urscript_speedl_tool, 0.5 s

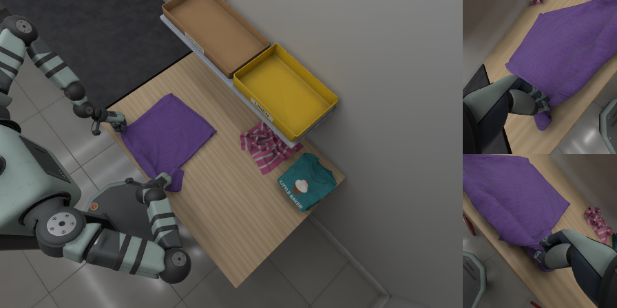R -237 1099 240, -25 97 -3, 61 18 77, 0, tips 15 45 100, 19 51 107, 3 48 105, -10 42 102. L -430 1100 483, -8 97 -21, -84 -18 -52, 0, tips 12 -32 106, 18 -43 106, 4 -42 106, -10 -39 102. Base. Camera 1963, 5 95 32, 100 -6 0

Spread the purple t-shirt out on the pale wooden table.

speedl(in_tool([0.022, -0.043, -0.050, 0.18, 0.02, 0.03]), a=5) # right
rq_move(255) # right
set_thumb([0.000, 0.000, 0.000]) # right
set_index([0.000, 0.000, 0.000]) # right
set_middle([0.000, 0.000, 0.000]) # right
set_ring([0.000, 0.000, 0.000]) # right
speedl(in_tool([0.017, 0.030, -0.052, -0.19, -0.01, -0.03]), a=5) # left
rq_move(254) # left
set_thumb([0.000, 0.000, 0.000]) # left
set_index([0.000, 0.000, 0.000]) # left
set_middle([0.000, 0.000, 0.000]) # left
set_ring([0.000, 0.000, 0.000]) # left
set_base([0.000, 0.000, 0.000])
